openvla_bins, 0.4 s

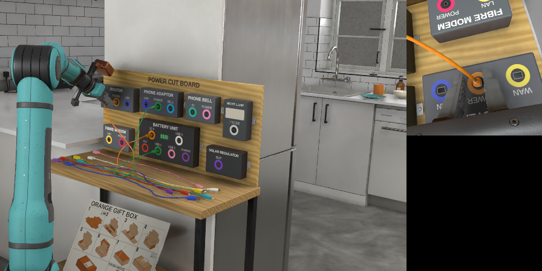R -388 -134 2141, 48 47 74, -79 -15 60, 24. Camera 545, 4 -98 -20

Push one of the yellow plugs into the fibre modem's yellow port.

99 114 95 127 107 126 56
